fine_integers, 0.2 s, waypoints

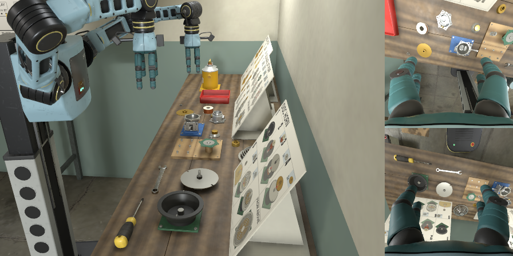R 364 -193 350, 0 0 -100, 0 100 0, 112, tips 19 -66 131, 19 66 131, -19 66 131, -19 -66 131. L 512 258 266, 0 0 -100, 0 -100 0, 112, tips 19 66 131, 19 -66 131, -19 -66 131, -19 66 131. Base. Camera 459 -1216 644, 3 91 -41, 100 -4 -3
36387,-19271,34985,-11,-31390,4,11170,1857,-6583,13116,1857,6569,13122,-1857,6569,13122,-1857,-6567,13122,51203,25763,26581,31395,3,-55,11170,1856,6610,13104,1857,-6608,13104,-1857,-6608,13104,-1857,6614,13101,0,0,0

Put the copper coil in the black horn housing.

36373,-19341,34988,-12,-31390,-7,11170,1857,-6583,13117,1857,6567,13123,-1857,6567,13123,-1857,-6567,13123,51189,25674,26575,31404,6,-52,11170,1856,6610,13104,1857,-6608,13104,-1857,-6608,13104,-1857,6614,13101,4019,-394,-878
